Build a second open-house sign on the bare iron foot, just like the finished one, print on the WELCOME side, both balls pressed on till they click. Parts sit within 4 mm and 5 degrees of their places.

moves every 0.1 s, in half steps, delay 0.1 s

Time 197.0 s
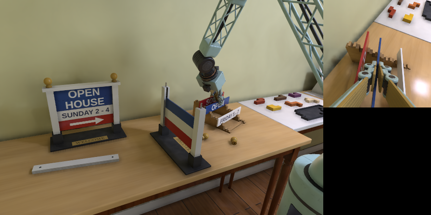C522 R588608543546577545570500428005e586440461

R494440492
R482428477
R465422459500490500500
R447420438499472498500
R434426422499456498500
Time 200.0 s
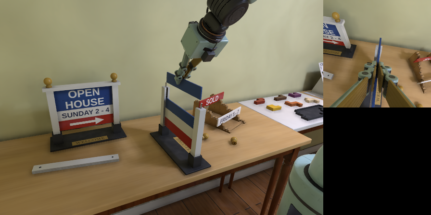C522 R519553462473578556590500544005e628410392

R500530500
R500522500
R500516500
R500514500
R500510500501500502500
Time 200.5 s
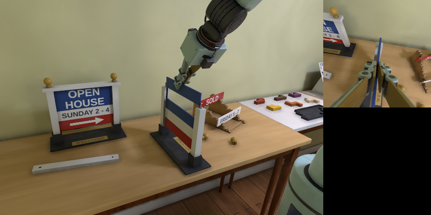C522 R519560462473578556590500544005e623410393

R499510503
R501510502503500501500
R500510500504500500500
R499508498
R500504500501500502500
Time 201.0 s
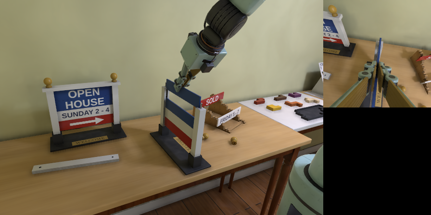C522 R519562462472577558590500544005e620411393

hold
hold
hold
R500514500
R499530498
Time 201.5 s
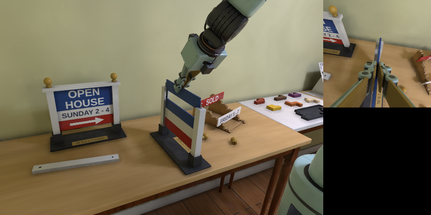C522 R519563462471576558590501544005e620411394

R500542500
R500542500
R502534499
R499524498
R501512497
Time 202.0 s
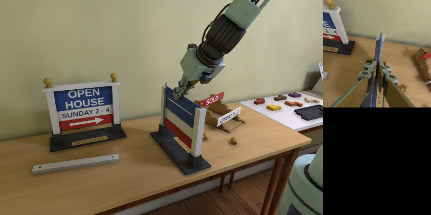C522 R519572462471576558590500544005e612412396

R500504500
R501502502500500500500
hold
R500502500500500500540
R500502500500500500540
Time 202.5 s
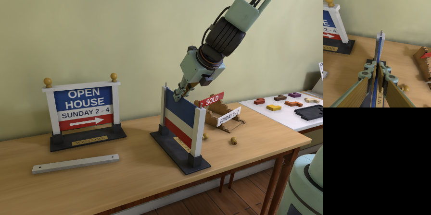C522 R519573462471576558590500544005e611413396

R500502500500500500540
R500502500500500500540
R500500500500500500540
hold
hold
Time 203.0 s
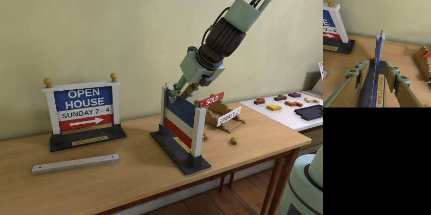C522 R519573462471576558590500544053e610413396

hold
R500496500
R500478500
R498458501
R493448499
R482452495
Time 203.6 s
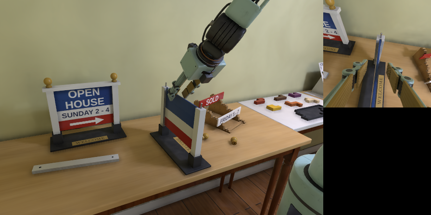C522 R519569462471576558590500544057e614412395

R459462485496508502500
R433474477491516504500
R408494470482528508500
R398508466473538514500
R390524463470544517500
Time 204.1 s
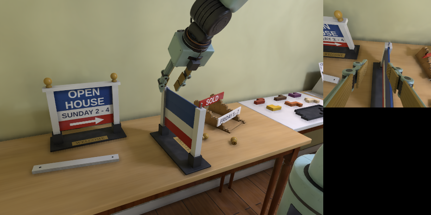C522 R504561457477581554595508530058e607414394

R389534461469544518500
R389544461469542518500
R390550463469542518500
R390558463469540518500
R393562464469540520500
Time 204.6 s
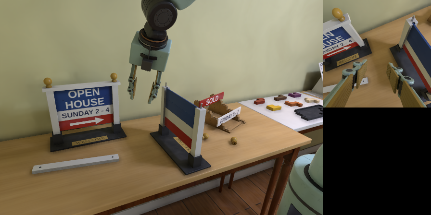C522 R478569447484590540597521490057e584421397

R397564464469540520500
R397568464469542520500
R398570466467542519500
R401570467467542519500
R404568470466542521500
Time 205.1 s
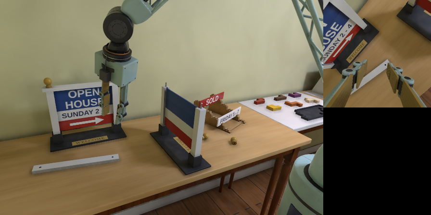C522 R451586437484596522582525448057e559435402

R408568470466542521500
R416564473466542521500
R422560475465542520500
R437552479467540519500
R450544485469538518500
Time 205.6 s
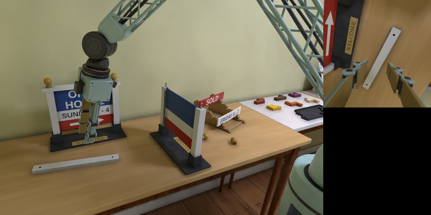C522 R426604429474597500548513413058e539452410

R470532491474532516500
R484524498480524513500
R496524500487512510500
R501528502493504505500
R503524501
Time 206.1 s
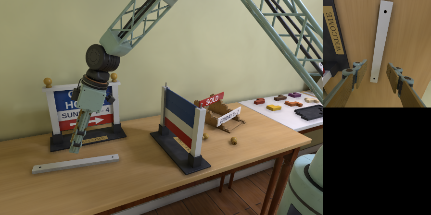C522 R420611427465593490528501404057e536455414

hold
hold
hold
R498524501
R496548500502502499500
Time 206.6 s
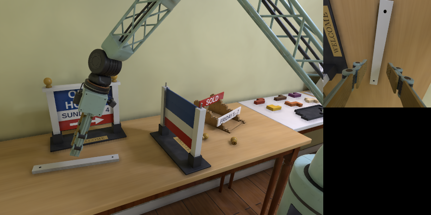C522 R420614427464593489528500404057e535456415

R496564500
R499558498
R501546502
R500536500
R500520500
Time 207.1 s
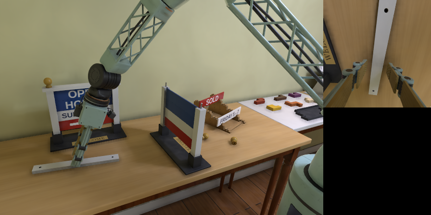C522 R419627427464593490527500404058e529463416

hold
hold
hold
R500500500500500500460
R500498500500500500460
R500500500500500500460
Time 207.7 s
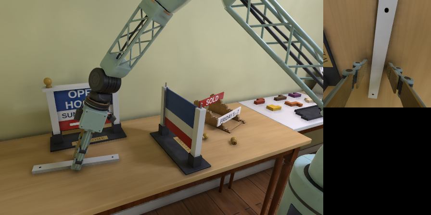C522 R419629427464593490527500404057e527464416

hold
R500500500500500500460
R500500500500500500465
hold
hold
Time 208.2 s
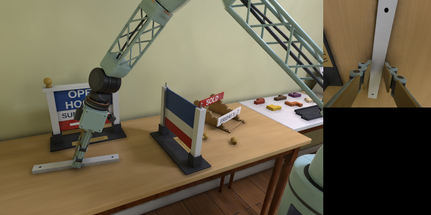C522 R419630427464593490527500404033e527464416

R501494502
R503472501
R510444502
R532418508499504498500
R555406517498510496500
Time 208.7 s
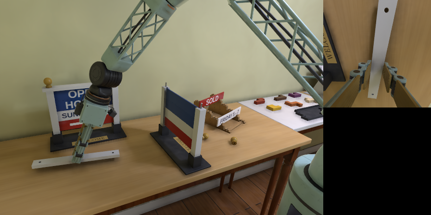C522 R421622427464593490527500404033e530461415

R578400525495526493500
R591406528493540488500
R600414529493548483500
R603418532495550485500
R606420535498550486500
